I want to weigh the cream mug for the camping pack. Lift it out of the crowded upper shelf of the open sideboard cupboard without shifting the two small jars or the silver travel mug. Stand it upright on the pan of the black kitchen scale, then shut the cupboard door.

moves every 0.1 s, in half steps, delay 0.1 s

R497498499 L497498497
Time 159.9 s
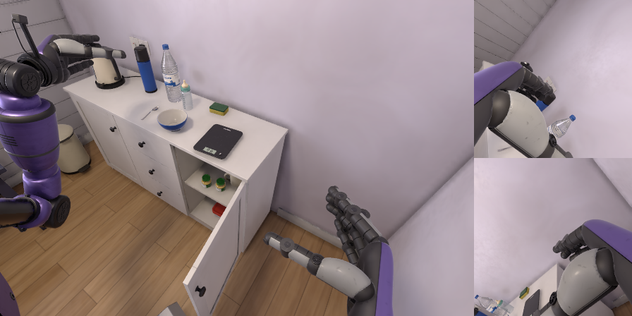C545 R539615320444511582582499557168t526482716i537682718m507683719r478684713l451681680e527686148 L379578471567520571573498432168t526518716i537318718m507317719r478316713l451319680e329678362

L497498499
Li501500500m501500500r500518502l500504502
Li503500500m502500500r501572489l503539511
Li504500500m503500500r503601448l510593492
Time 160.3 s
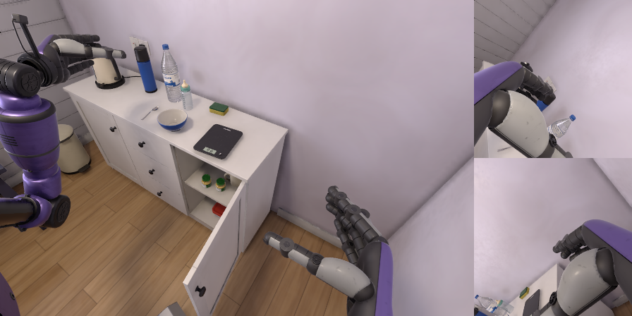C545 R539615320444511582582499557168t526482716i537682718m507683719r478684713l451681680e527686149 L379578471567520571573498432168t526518716i538318718m508317719r478331714l451324682e329678362

Lm503500500r504582408l513603443
Lr504536428l508561421
Lr501506468l502514442
Lr500500495l500499479
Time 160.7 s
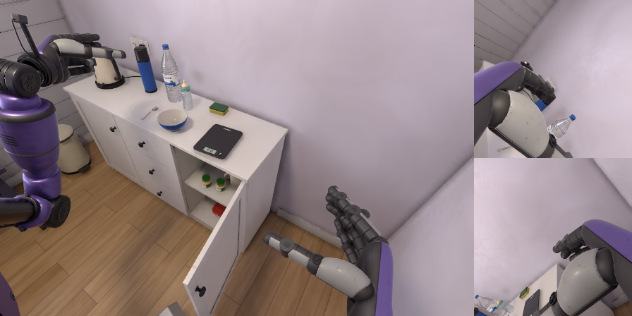C545 R539615320444511582582499557168t526482716i537682718m507683719r478684713l451681680e527686149 L379578471567520571573498432168t526519716i541318718m511317719r482431625l463435619e329678362

Lt500499500i501502501m500501500r500499492l501498491
R496500501 L503512503501504502500t500491502i500512501m500509500
R494502506 L515534512499510504500t500486502i500514501m500512500r500499495
R490504514 L526560519500518506500t500487501i500511500m500512500
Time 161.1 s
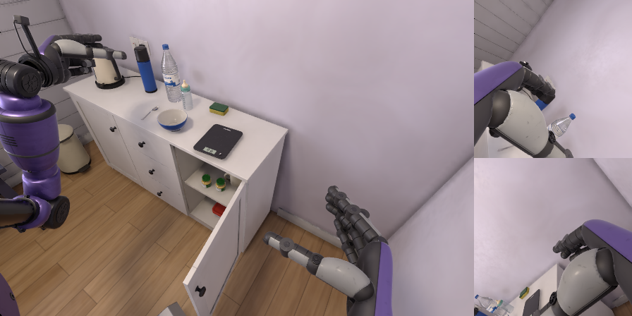C545 R538615320444511582582499557168t526482716i537682718m507683719r478684713l451681680e526686149 L381582472569522569571499429157t526511718i541330720m511326719r483430616l463432604e327679359

R487504517503498501500 L535576515501522508500t500492500i500510499m500512500e475528441
R485504518 L540588505501522510500i500511500m500512500e470528432
R486506520 L542592494502520512500i500511500m500512500e475528428
R484506522501500502500 L543594483502518512500t500497498i500512500m500512500e481526428
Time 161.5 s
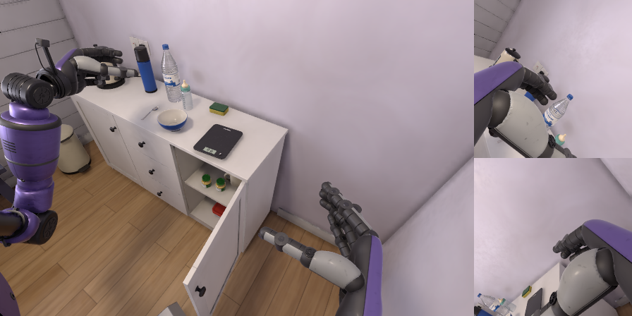C545 R536616324442510581581498558168t526481716i537682718m507683719r478684713l451681680e525687152 L390597474577528557559504419135t527502719i541342719m511339719r483430616l463432604e321683349

R481508526 L543594472501516510500t500490500i500511500m500512500e486524429
R482508527501500502500 L544590463501514510500t500488500i500505500m500505500e486520429
R482508527503500501500 L542588458501514510500t500489500i500503500m500505500e487516432
R480510528503500501500 L542586451501514510500t500489500
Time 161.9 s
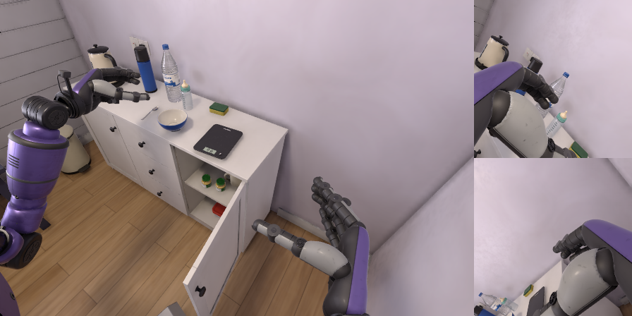C545 R533618330442509581581499559168t526482716i537682718m507683719r478684713l451681680e522689157 L400617467581534548548511413113t526491718i541353720m511351719r483430616l463432604e314688332

R481512530501500502500 L542586449501514510500t500499500i500503500r500500499
R479508531501500502500 L541582448502516512500t500492500i500506500m500507499r500499496l500499497
R480508528503500501500 L542580443502516512500t500499500i500501500m500501500r500500499l500500501
R480510528503500501500 L539578442501514510500t500490500i500503500m500504500r500500498l500500499e483500451
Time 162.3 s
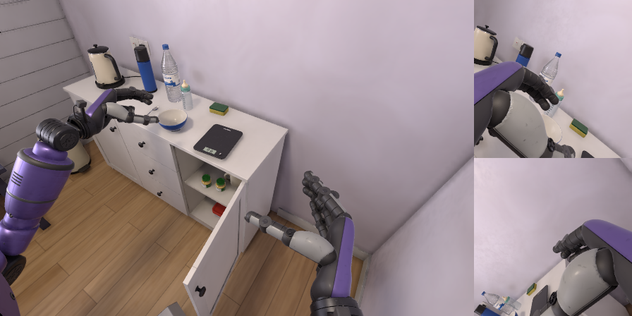C545 R528621338440507580580499560168t526481716i537682718m507683719r478684713l451681680e518691164 L410638455582541540536518408098t527482718i541358719m511358719r483429614l463431603e308690312

R480512528501500502500 L540578439501514510500t500499500i500497500m500497501r500500502l501501502e484500455
R481510530501500502500 L540578437502514512500t500501500e486498458
R479510531501500502500 L540578437501514510500m500497500e489498462
R480508528501500502500 L539574436501514510500e488496466
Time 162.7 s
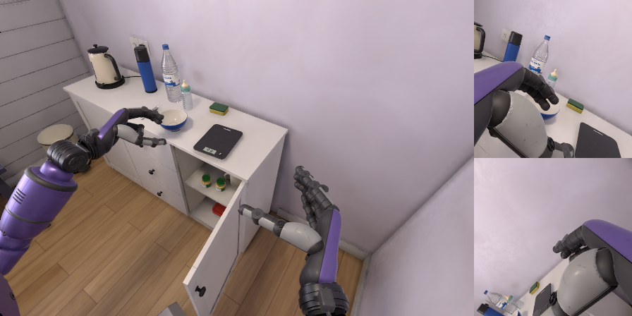C545 R525623344439505579579499561168t526482716i537682718m507683719r478684713l451681680e516692168 L418653443581547535527523406099t526481718i541356719m511355720r483430615l463432604e304690300

R480510528501500502500 L538574434500514513500
R481510530503500501500e505496526 L538572432500514513500
R479510531e524490519 L538572432500514511500
R482510527501500502500e524490519 L538572434501514510500e488492485
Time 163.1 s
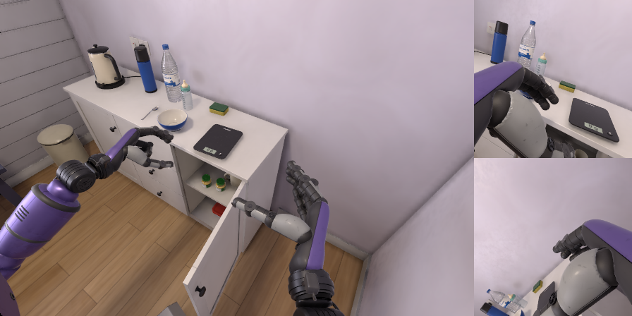C545 R520625351438503579579499562168t526482716i537682718m507683719r478684713l451681680e514693173 L427670429579554529517527405100t526482718i541355719m511355719r483430616l463432605e301688288

R482510527e509494526 L538574434502514512500e470486506
R482510527501500502500e513494525 L541574435500514513500e476490515
R483506525e527488518 L544572438500516513500
R488506519501500502500e527488516 L550574444500516513500
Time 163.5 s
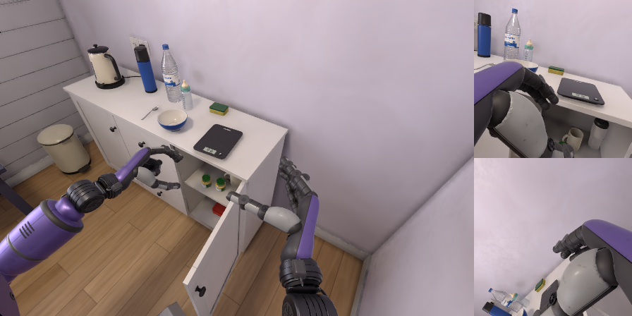C545 R516628358438501578578499562168t526481716i537682718m507683719r478684713l451681680e517691176 L437689413576561523504531405101t526482718i541355719m511355719r483430616l463432605e296685279

R487506517 L558572452500516513500
R487506517 L561570464498516513500
R489504517500500500500 L565564475498516513500
R491502512e514492516 L557554487498516511500
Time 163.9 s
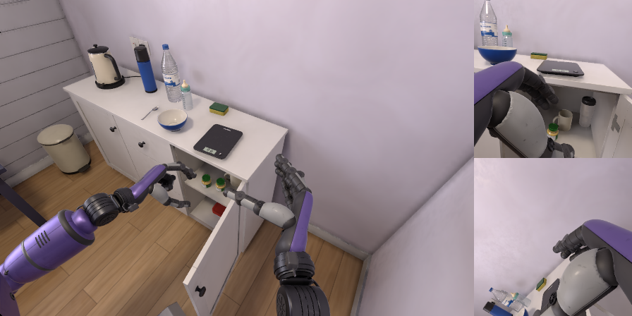C545 R514629362437501578578500563168t526481716i537682718m507683719r478684713l451681680e517691178 L448703405572568517493532405101t526482718i541355719m511355719r483430616l463432605e299687280

R493502509501500502500e523490511 L545540495499512509500
R493500505e524490509 L525520500498508507500
Re518492509 L511506500
hold
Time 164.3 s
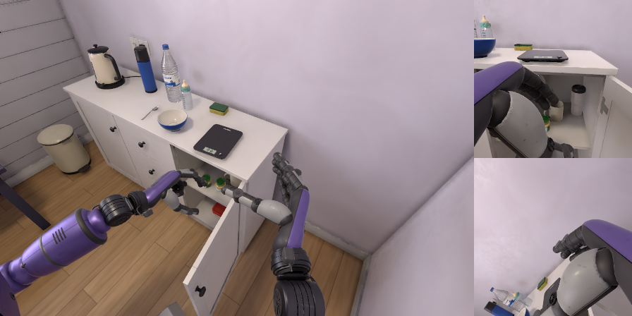C545 R513630364437500578578500563168t526481716i537682718m507683719r478684713l451681680e518690179 L457711403568572512484530406101t526482718i541355719m511355719r483430616l463432605e303689289

hold
hold
hold
hold
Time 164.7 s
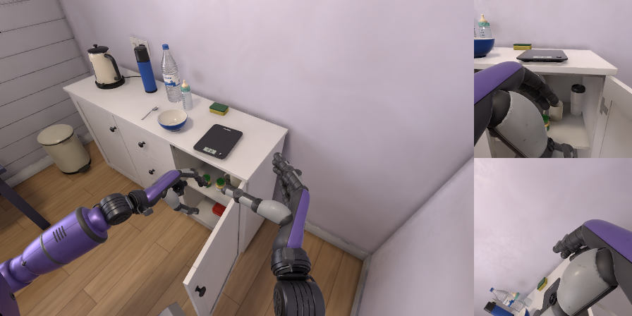C545 R513630364437500578578500563168t526481716i537682718m507683719r478684713l451681680e518690179 L457711403568572511484530406101t526482718i541355719m511355719r483430616l463432605e302689290

R497498497 L497496499
hold
hold
hold
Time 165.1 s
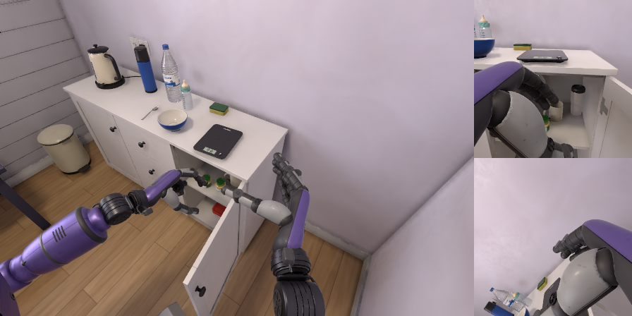C545 R513630364437500578578500563168t526481716i537682718m507683719r478684713l451681680e518690179 L457711403568572511484530406101t526482718i541355719m511355719r483430616l463432605e302689290

L506516517506498498500
L513536536510496499500
R497498499 L523554553513496500500e550522529
L527560565515494501500e557522537
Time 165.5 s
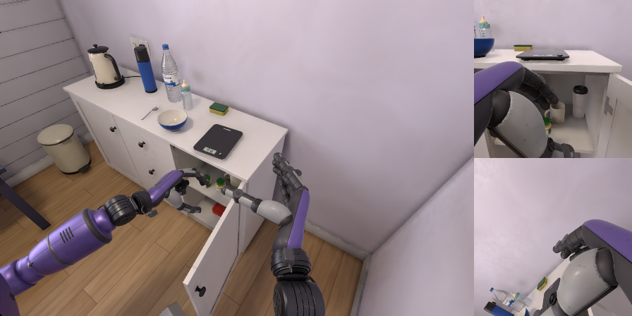C545 R513630364437500578578500563168t526481716i537682718m507683719r478684713l451681680e518690179 L459716409568571516485534407101t526482718i541355719m511355719r483430616l463432605e305690290

L532560574517494500500e579528527
L533558577519492500500e602532513
L536556579517492500500e613530516
L540552579513492502500
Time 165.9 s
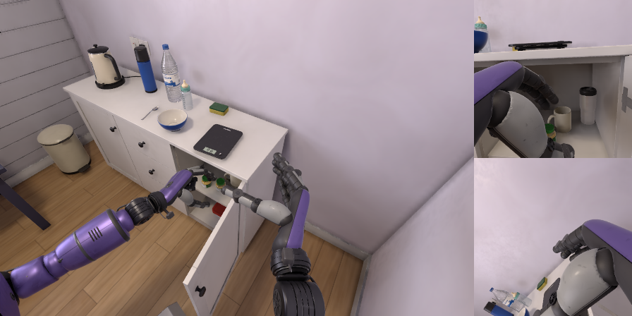C545 R513630364437500578578500563168t526481716i537682718m507683719r478684713l451681680e518691179 L466729426567569526488546412101t526482718i541355719m511355719r483430616l463432605e317694296

L545546582510492503500
L550540582506492504500
L555530585502492506500
L557520584498494507500
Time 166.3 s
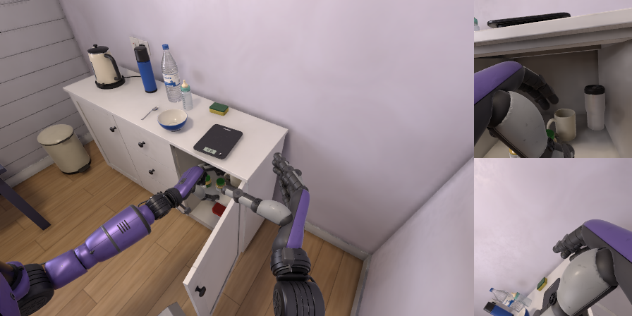C545 R513630364437500578578500563168t526481716i537682718m507683719r478684713l451681680e518690179 L477740444566568532489551414101t526482718i541355719m511355719r483430616l463432605e336698303

L554510583497494510500
L547506579497494510500e584488583
L538504561496496508500
L527504546496496506500
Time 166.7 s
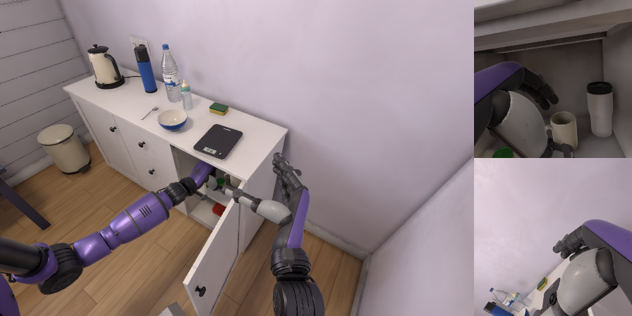C545 R513629364437500578578500563168t526481716i537682718m507683719r478684713l451681680e518690179 L488744461562572531488548413101t526482718i541355719m511355719r483430616l463432605e352697320

L511500526
hold
hold
hold
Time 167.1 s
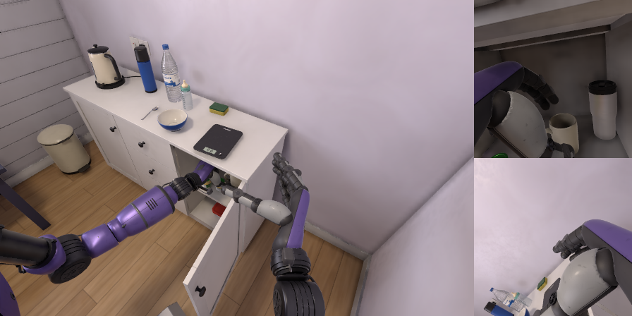C545 R513629364437500578578500563168t526481716i537682718m507683719r478684713l451681680e518690179 L490745466560574530488546412101t526482718i541355719m511355719r483430616l463432605e356695327

L515506518495498504500
L528516537490500508500
L533520546489500510500
L523524541489500510500
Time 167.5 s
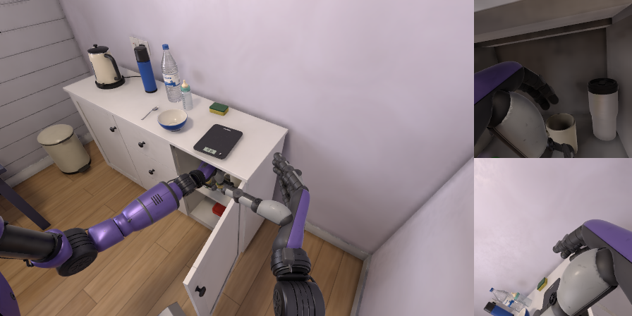C545 R513630364437500578578500563168t526481716i537682718m507683719r478684713l451681680e518690179 L496749472557578527487540409101t526482718i541355719m511355719r483430616l463432605e362692336

L519522529490500508500
L512526521490498508500
L507530514492498507500
L503526509494498506500
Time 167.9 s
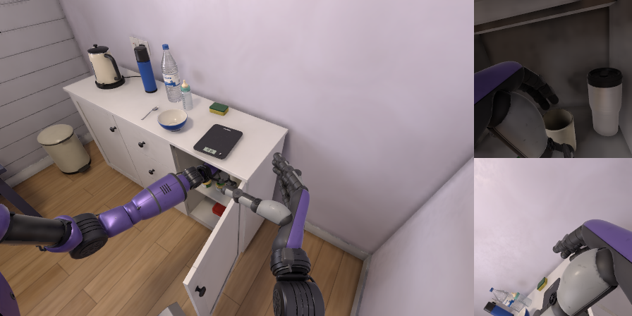C545 R513630364437500578578500563168t526481716i537682718m507683719r478684713l451681680e518690179 L499755476553582521485533407101t526482718i541355719m511355719r483430616l463432605e366689344

L499522504494500506500
L499516504494500506500
L497508503
hold
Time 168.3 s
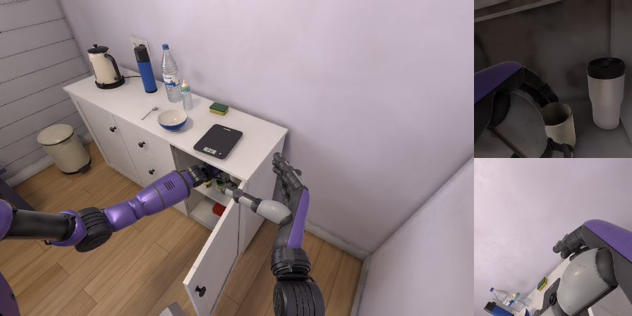C545 R513629364437500578578500563168t526481716i537682718m507683719r478684713l451681680e518690179 L499760478549586516484527405101t526482718i541355719m511355719r483430616l463432605e369686349

hold
L500494500500500500500
hold
hold
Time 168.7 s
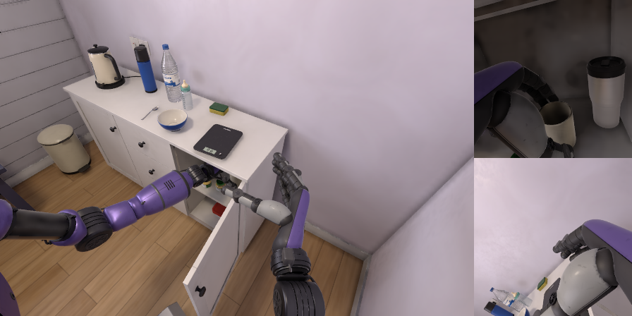C545 R513629364437500578578500563168t526481716i537682718m507683719r478684713l451681680e518690179 L499760478549586517484527405101t526482718i541355719m511355719r483430616l463432605e369686349

hold
hold
hold
hold
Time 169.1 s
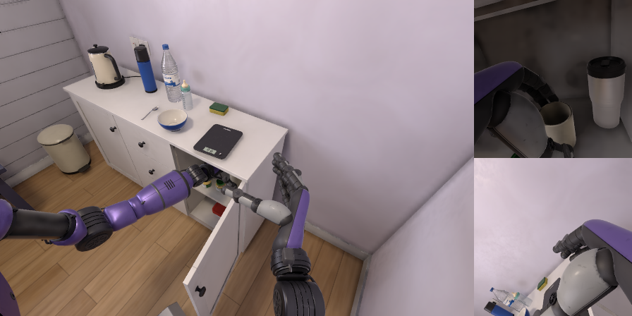C545 R513629364437500578578500563168t526481716i537682718m507683719r478684713l451681680e518690179 L499760478549586516484527405101t526482718i541355719m511355719r483430616l463432605e369686349

hold
Lt500495500i500505500m500505500
hold
Lt500495500i500505500m500505500
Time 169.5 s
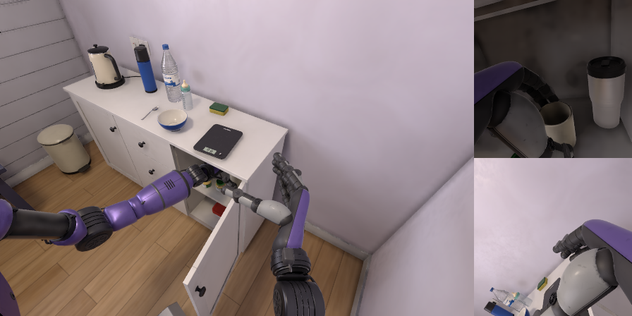C545 R513629364437500578578500563168t526481716i537682718m507683719r478684713l451681680e518690179 L499760478549586516484527405093t527478718i541359719m511359719r483430616l463432605e369686349

Lt500496500i500505500m500505500
Lt500496500i500505500m500505500
Lt500496500i501500500m500505500
L497496497t500496500i500498500m500505500
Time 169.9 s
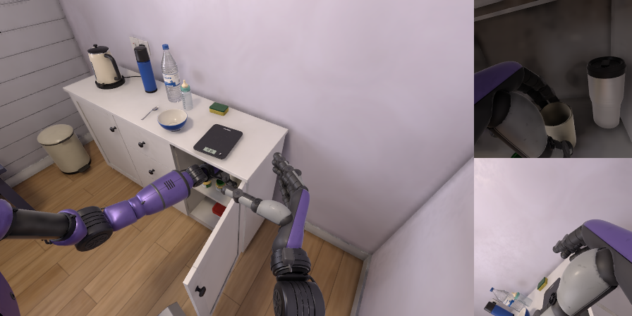C545 R513629364437500578578500563168t526481716i537682718m507683719r478684713l451681680e518690179 L499760478549586516484527405084t527474718i541364720m511364719r483430616l463432605e369686349

Lt500496500i500498500m500505500
Lt499496500m500505500
Lt499496500m500499500
Lt500499500i500501500m500501500
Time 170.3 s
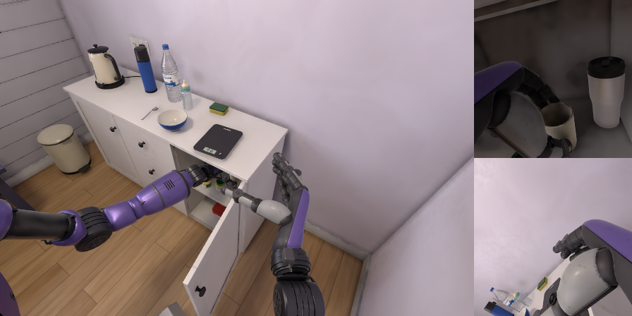C545 R513629364437500578578500563168t526481716i537682718m507683719r478684713l451681680e518690179 L499760477549586517484527405079t526470718i541362720m511369719r483430616l463432605e369686349

Lt501491499i500505500m500505499r500500497l500499498
L500498500t501483497i499509499m500511497r500500495l501500495
Lt501476495i499512498m500513496r500500495l501499495
Lt501477496r500500495l501499496
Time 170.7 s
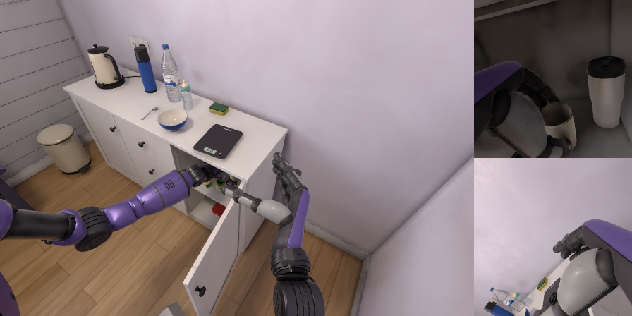C545 R513629364437500578578500563168t526481716i537682718m507683719r478684713l451681680e518690179 L499760478549586516484527405074t527468718i541365719m511369719r483430612l463432601e369686349

Lt501475496i499511499m500514497r500499495l501499496
Lr500499495l501499496
Lr500499495l501499496
Lr499499495l500499496
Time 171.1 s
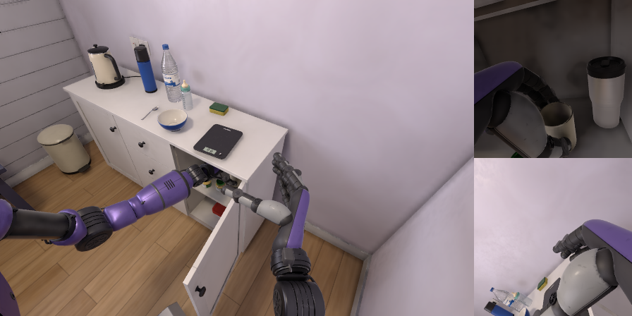C545 R513629364437500578578500563168t526481716i537682718m507683719r478684713l451681680e518690179 L499760478549586516484527405073t527467718i541366719m511370719r483429605l463430595e369686349

L501492496501500497500
L505482490504502494500r499499496l500499496
L511470483507504491500
L512462481509504490500r500498497l500498498
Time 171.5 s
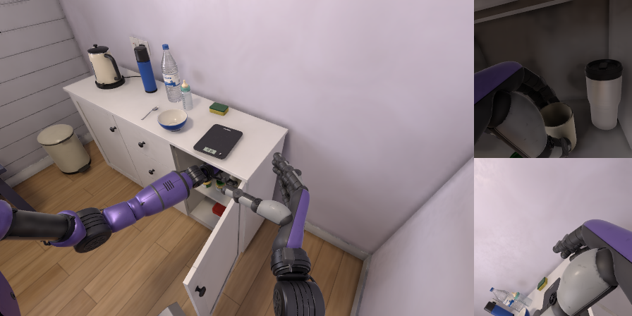C545 R513629364437500578578500563168t526481716i537682718m507683719r478684713l451681680e518690179 L501757476552583518483530406073t526468718i541366719m511370719r483428600l462428590e368687347

L510460475507504491500
L508458468505504490500r499497499l500499499
L505458465505504490500e489504493
L500464464504504492500e489504493
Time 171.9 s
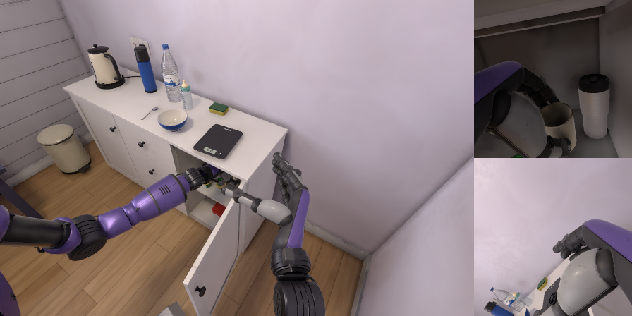C545 R513629364437500578578500563168t526481716i537682718m507683719r478684713l451681680e518690179 L503749471557580520483535408073t526468718i541366719m511370719r482426598l461427589e365690342

L500476475e498500501
L500490487499502496500
hold
L497498499
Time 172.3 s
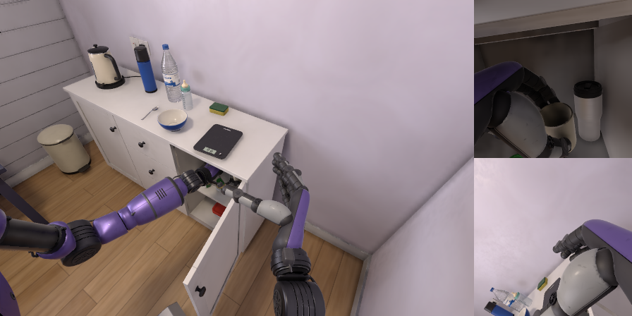C545 R513630364437500578578500563168t526481716i537682718m507683719r478684713l451681680e518690179 L503746467560578520484537408073t526468718i541366719m511370719r482426598l461427589e361691339

hold
Rt500508501i500492501m500492500r500492500l500494503 L495488485501502497500
Rt500511501i500488501m500488500r500488500l500491505 L487482464500502494500
Rt500512501i500487500m500488500r500488500l500494503 L476480443501502491500t503474496r500499499
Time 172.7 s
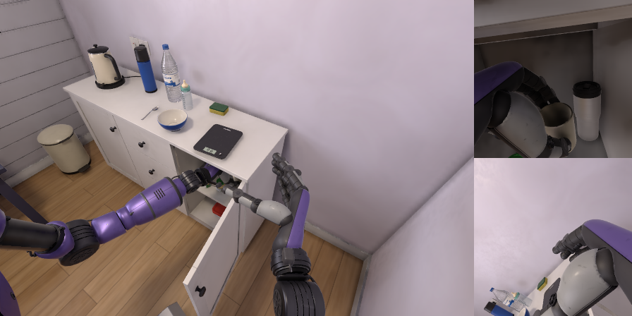C545 R513630364437500578578500563164t526487717i537676720m507678719r478678713l451677682e518690179 L503745465561577520483537409073t526468718i541366719m511370719r482425598l461427589e360691339

Rt500513500i500489500m500488500r500488500l501495502 L468480433500502489500
Rt500512500i500488500m500488500r500488500l501494503 L462488428499502490500
Rt500512500i500488500m500488500r500488500l500497502 L459492430499502490500
Rt500512500i500489500m500488500r500488500l500497502 L454492429499502492500
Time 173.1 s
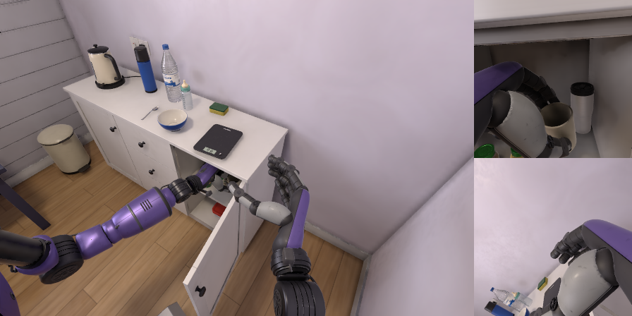C545 R513629364437500578578500563130t527504718i537659720m507661719r478662713l452669686e519690179 L496741451566573520485538409073t527468718i541366719m511371719r482425598l461427589e350695326

Rt500512500i500488500m500488500r500488500l500491504 L449488427497502492500e450506454
Rt500510500i500488500m500488500r500488500l500490504 L443480422495502493500e440502455
Rt500510500i500488500m500488500r500488500 L436470421495502493500e430496459
Rt500509500i500488500m500488500r500488500l500489501 L434460421e425492462
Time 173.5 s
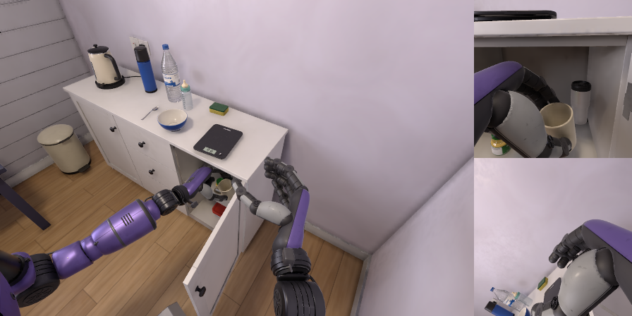C545 R513630364437500578578500563100t526518718i537643719m507645719r478646713l451659690e519690179 L484738435569570519487538408073t527468718i541366719m511371719r482425598l461427589e337698311

Rt500509500i500488500m500488500r500488500l500488501 L438450424497504497500e424488471
Rt500509500i500488500m500488500r500488500l500489500 L441442429e425484484
Rt500509500i500488500m500488500r500488500l500489500 L443430435496506499500e425480497
Rt500509500i500488500m500488500r500488500l500489500 L449420444e428478512
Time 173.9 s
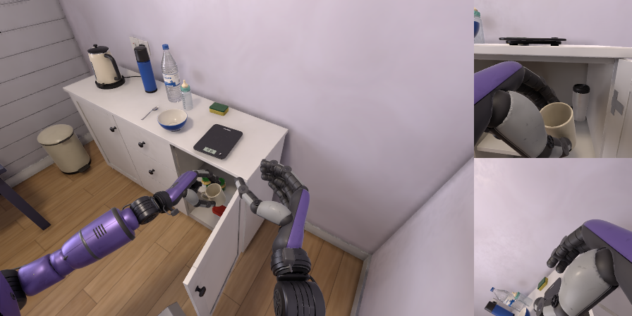C545 R513629364437500578578500563072t526530718i537627720m507629719r478630713l452644691e519690179 L470727419570569518488537408073t527468718i541366719m511371719r482425598l461427589e321695297

Rt500509500i500494500m500495500r500495500l500490500 L454408454496506499500e432476534
Rt500510500i500496500m500495500r500495500l500489500 L462400469496508501500e439476557
Rt500510500m500496500l500489500 L470394481495510504500e450476581
Rt500503499i500495499r500497500l500490500 L477388493495510504500e459476601
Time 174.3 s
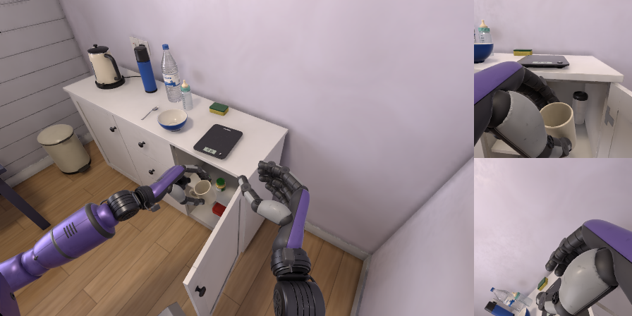C545 R513629364437500578578500563049t527543718i537618720m507619719r478619713l452627691e518690179 L460704410569571514485534407073t527468718i541366719m511371719r482425598l461427589e303689299

Rt500501500i500499500l500498500 L482386502497508503500e471476616
Rt500504499i500498499l500498500 L486386509498508505500
Rt501512498i500495499m500497499 L491384516498510505500
Rt500501500i500501500m500499500 L497384527498510505500
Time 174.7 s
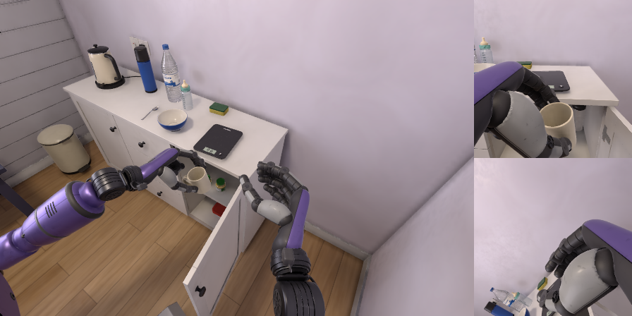C545 R513629364437500578578500563039t527550717i536614718m507616719r478618713l451622691e518691179 L457681411567574509480531407073t527468718i541366719m511371719r482425598l461427589e297684319

Rt500503500i500499500m500498500 L502388537500506506500
Rt499495501i500504501m500502500 L510398552501504508500e542468646
L519410567501504508500e556462648
L527428584503502508500e566462636
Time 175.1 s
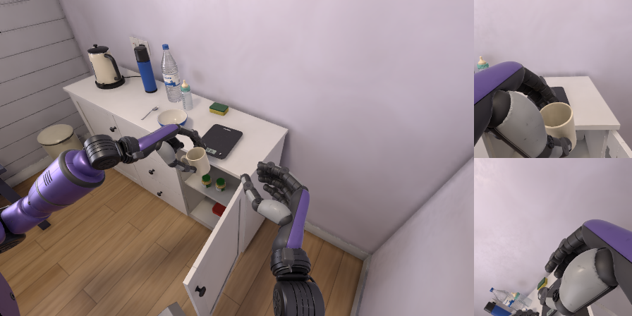C545 R513629364437500578578500563041t527549717i536615719m507616719r478618713l451622691e518691179 L458663419563577507476529407073t527468718i541366719m511371719r482425598l461427589e301680339

L535450594503500508500e574466616
L539468599505498507500e578470596
L542478602506496506500e579474581
L541486600506496504500
